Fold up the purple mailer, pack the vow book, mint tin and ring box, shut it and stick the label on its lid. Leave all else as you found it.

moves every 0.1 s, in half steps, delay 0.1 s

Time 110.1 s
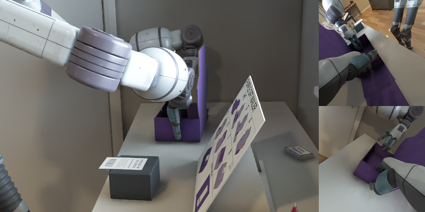C515 R510624613500600501516499599020t522559650i529601659m506597653e467536486 L521614688504599516518483597000t583382598i534399630m507395638e421570714

hold
Li499500500m499500500
Ri500504499m500496501
Ri501498499m499491503
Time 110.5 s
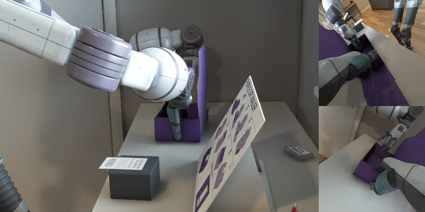C515 R510624613500600500516499599020t522559650i529601659m506597653e467536486 L521614688504599516518483597000t583382598i533400630m506395638e421570714

Li500499500
Rm499488501 Lm500501500
Ri500499500
R502502500498502502500m500489499 Lm501501500
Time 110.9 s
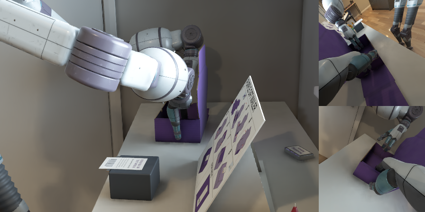C515 R510624613501600501516499599019t522560649i530601658m505598657e467536486 L521614688504599516518483597000t583382598i533400630m506395638e421570714

Lm501500500
hold
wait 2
L502498502502500500500
L505488503500500500500
